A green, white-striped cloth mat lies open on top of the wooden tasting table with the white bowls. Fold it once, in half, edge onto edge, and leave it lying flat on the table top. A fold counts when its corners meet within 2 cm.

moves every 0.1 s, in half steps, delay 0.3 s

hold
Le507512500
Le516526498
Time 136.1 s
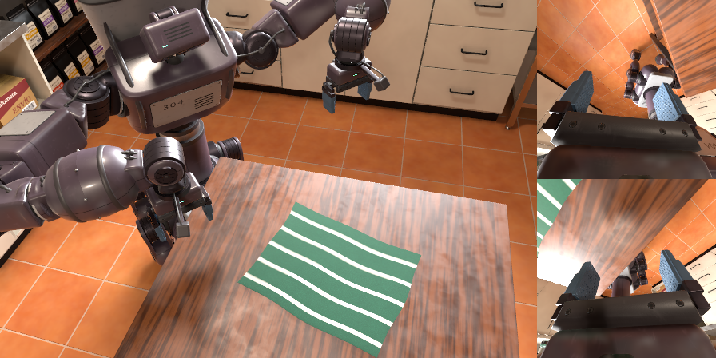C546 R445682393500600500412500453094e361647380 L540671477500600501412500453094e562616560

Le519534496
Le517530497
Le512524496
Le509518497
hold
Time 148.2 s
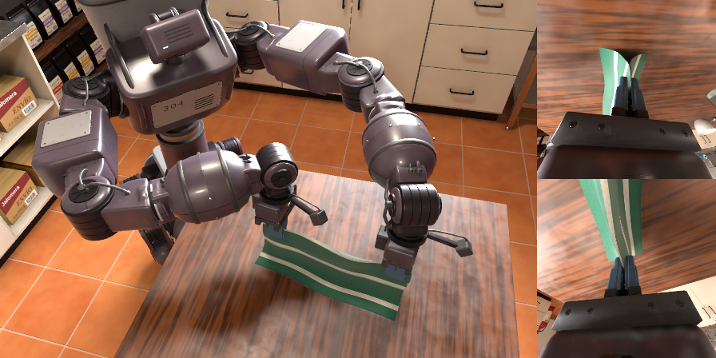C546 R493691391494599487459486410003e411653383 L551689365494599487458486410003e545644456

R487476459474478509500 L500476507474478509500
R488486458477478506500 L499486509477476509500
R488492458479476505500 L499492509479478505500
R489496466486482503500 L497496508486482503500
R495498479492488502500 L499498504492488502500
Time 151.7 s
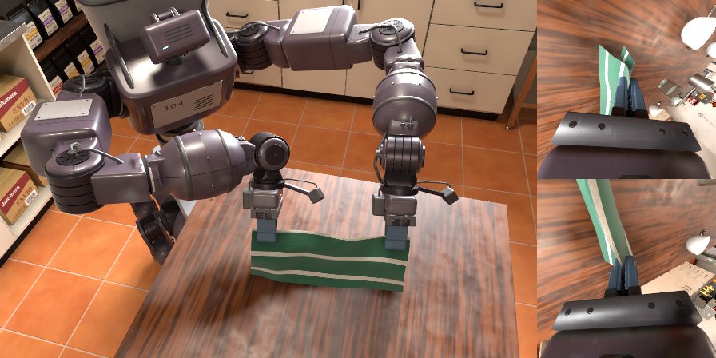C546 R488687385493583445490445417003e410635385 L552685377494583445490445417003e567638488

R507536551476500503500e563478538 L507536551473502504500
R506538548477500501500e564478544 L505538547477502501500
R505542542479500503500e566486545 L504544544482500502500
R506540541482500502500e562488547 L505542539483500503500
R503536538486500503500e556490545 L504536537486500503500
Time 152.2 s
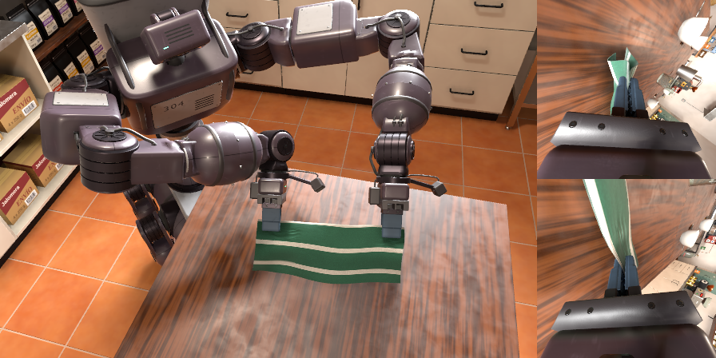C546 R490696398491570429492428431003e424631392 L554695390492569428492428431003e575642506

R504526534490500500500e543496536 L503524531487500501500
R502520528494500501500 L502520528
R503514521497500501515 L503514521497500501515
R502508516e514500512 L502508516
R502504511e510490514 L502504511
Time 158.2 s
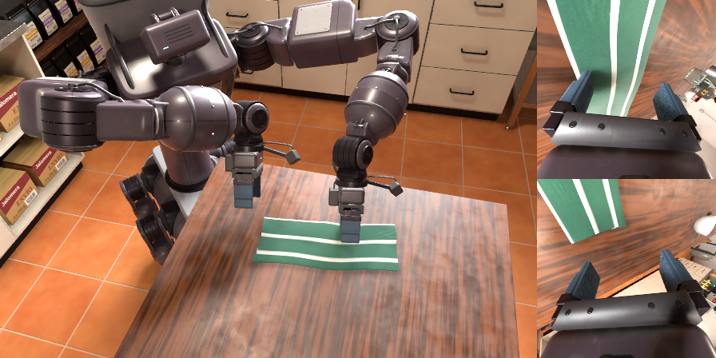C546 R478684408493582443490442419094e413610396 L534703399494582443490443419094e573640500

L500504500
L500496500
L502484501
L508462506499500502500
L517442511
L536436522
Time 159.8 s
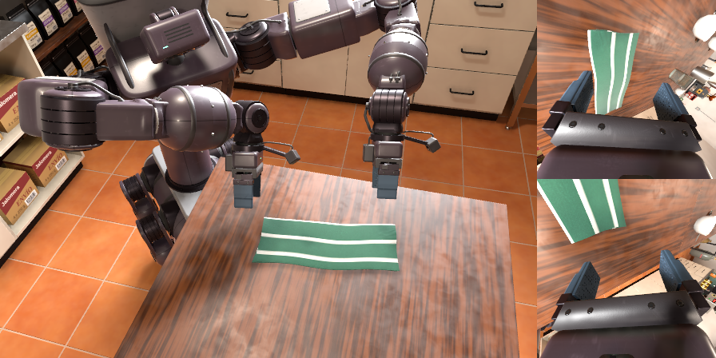C546 R478684408493582443491442419094e413610396 L552682410493582443491442419094e575632520

hold
L497502501
hold
hold
hold
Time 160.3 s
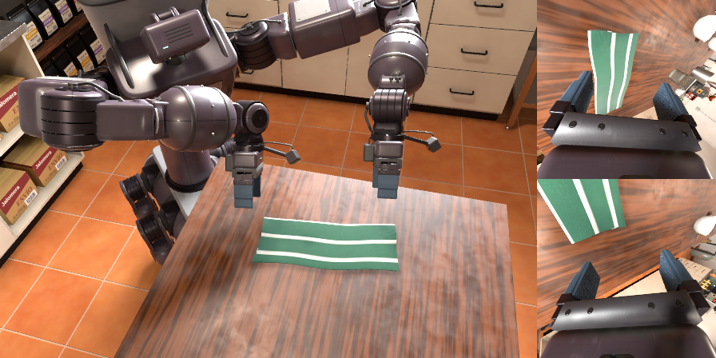C546 R478684408493582443490442419094e413610396 L552682409493582443491442419094e575632520

hold
hold
hold
hold
hold
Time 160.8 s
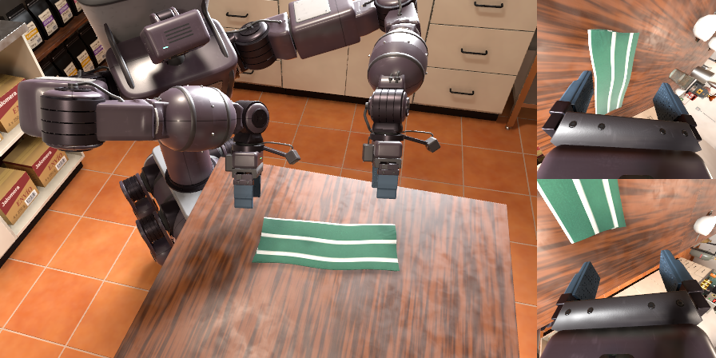C546 R478684408493582443490442419094e413610396 L552682410493582443490442419094e575632520

hold
hold
hold
hold
hold
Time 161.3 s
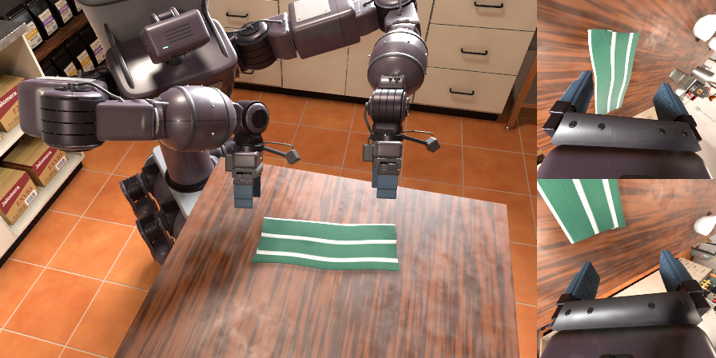C546 R478684408493582443490442419094e413610396 L552682410493582443490442419094e575632520

done
